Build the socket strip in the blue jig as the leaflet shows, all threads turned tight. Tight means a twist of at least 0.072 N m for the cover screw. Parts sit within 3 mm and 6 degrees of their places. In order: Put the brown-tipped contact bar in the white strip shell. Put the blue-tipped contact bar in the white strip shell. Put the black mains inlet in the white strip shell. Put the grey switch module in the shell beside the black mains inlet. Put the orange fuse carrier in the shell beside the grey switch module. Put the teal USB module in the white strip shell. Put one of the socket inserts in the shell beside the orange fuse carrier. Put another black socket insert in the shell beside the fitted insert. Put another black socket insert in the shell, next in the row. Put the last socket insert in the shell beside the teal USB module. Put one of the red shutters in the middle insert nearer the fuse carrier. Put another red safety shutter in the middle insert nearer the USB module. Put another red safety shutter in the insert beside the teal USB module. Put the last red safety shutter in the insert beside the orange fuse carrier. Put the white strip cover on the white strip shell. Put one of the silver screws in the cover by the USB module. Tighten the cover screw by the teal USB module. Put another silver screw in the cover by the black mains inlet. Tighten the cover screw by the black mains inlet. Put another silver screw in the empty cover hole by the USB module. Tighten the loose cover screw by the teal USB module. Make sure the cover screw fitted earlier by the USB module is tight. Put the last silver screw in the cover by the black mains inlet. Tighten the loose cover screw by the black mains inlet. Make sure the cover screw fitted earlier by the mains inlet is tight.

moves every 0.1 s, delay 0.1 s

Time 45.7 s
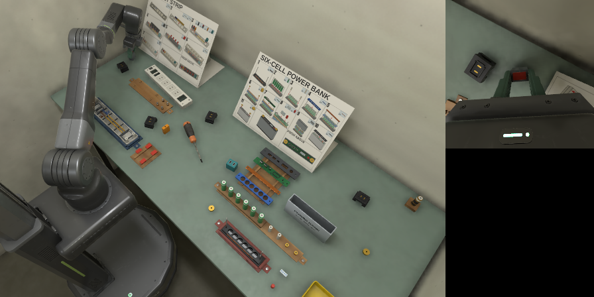C557 R390779562473596506523500597031e387690473

hold
R500495499
R501492498
R502487495500501500500
R503484490500503500500
R506479480500505500500
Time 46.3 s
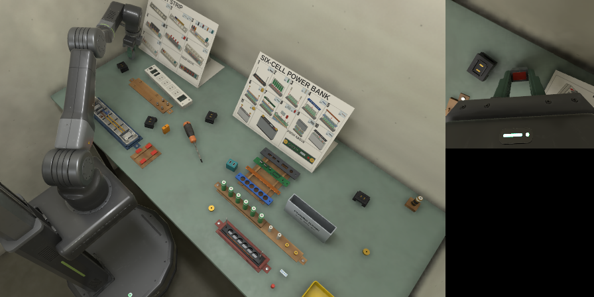C557 R391777561473596506523500597031e387688472

R507479467500506500500
R505480457500507500500
R501483451500508500500
R496486449500509500500
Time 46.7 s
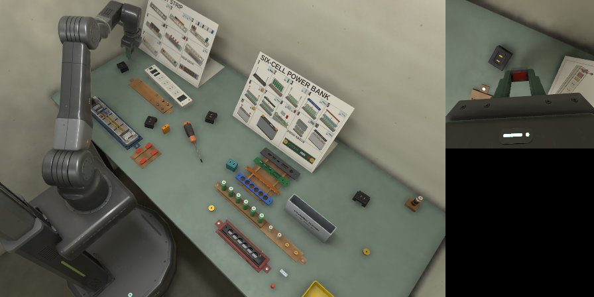C557 R393770552474596509530500595031e388670463

R491488448499509500500
R486491449499508500500
R482493450499508500500
R479495451500508500500
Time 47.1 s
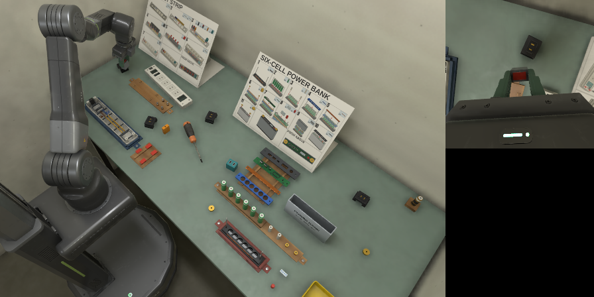C557 R390764531475596512543500591031e386651448

R477496452500508500500
R475498453499508500500
R473500454499509500500
R473501454500509500500
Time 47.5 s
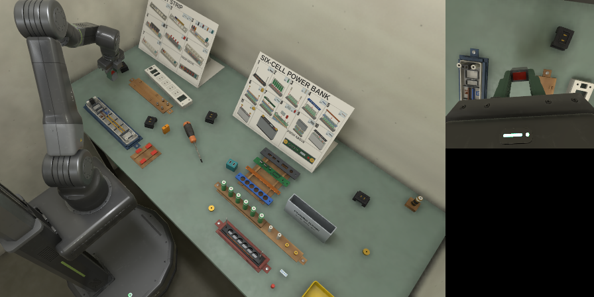C557 R380763508477596515555500584031e380640435

R473503454500508500500
R475506457500508500500
R478509461500507500500
R485512470500506500500
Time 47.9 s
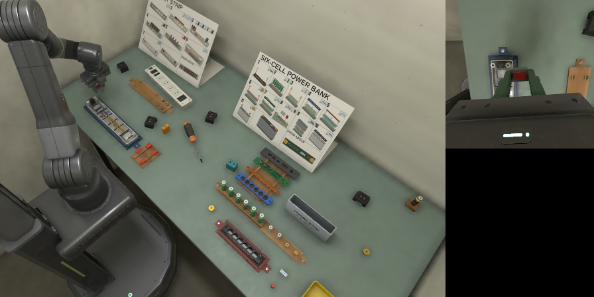C557 R369764491479596518564499577031e374633424

R492514481500504500500
R497513491499502501500
R499510497
R500505499500500500500
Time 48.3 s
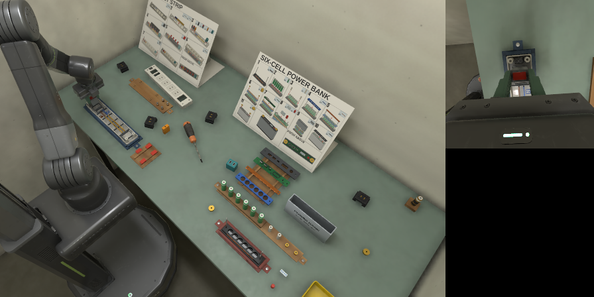C557 R363770480481596519570500572031e370633423

hold
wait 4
R501500499
R501500500
R501500500
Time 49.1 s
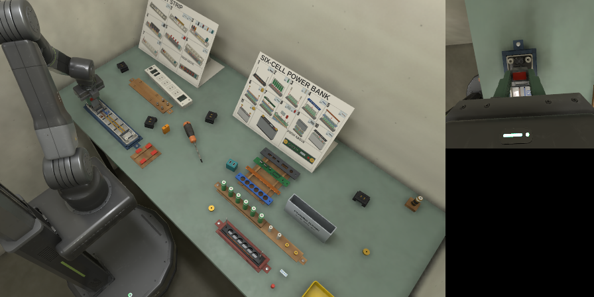C557 R363772480481596519570500572031e370634424

hold
hold
R501504499
R501509499
R501509499
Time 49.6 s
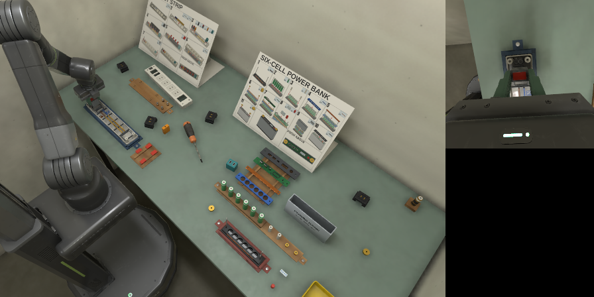C557 R364772481481596519570500572031e370634425

R501506499
R501506498
R500506499
hold
